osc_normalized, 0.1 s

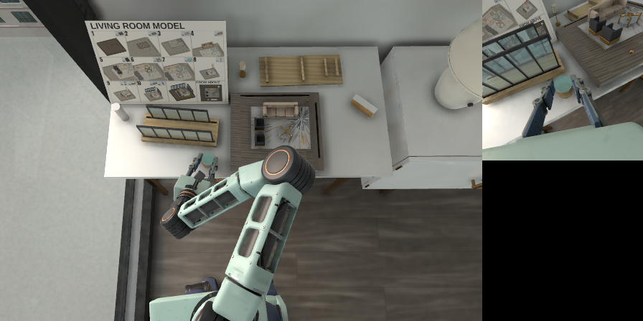R 491 17 48, 74 -29 -61, -36 -93 1, 40. Base. Camera 172 -62 1172, 27 -3 -96, -12 -99 0

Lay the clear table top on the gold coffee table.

[0.024, -0.093, 0.086, -0.002, 0.003, 0.013, 0.56, 0.000, 0.000, 0.000]
